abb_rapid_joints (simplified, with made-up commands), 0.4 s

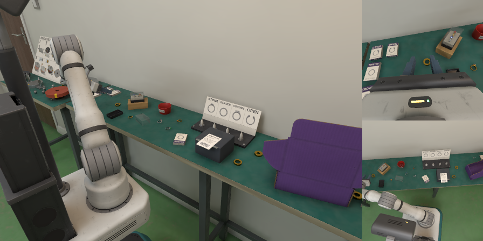R joints -78 35 93 -69 58 -64, 366 576 901, 82 6 -57, 8 -100 1, 38. Torso joints 352. Base. Camera -162 -683 1442, 56 67 -50, 76 -65 -3
MoveAbsJ [-77.7,35.4,92.8,-69.1,57.9,-63.6], v10, fine, tool0;
g_MoveTo 37.6;
Set_torso [352.4];
Set_base [0.0,0.0,0.0];

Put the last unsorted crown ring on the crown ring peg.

MoveAbsJ [-79.5,43.1,76.1,-54.7,56.7,-80.3], v300, fine, tool0;
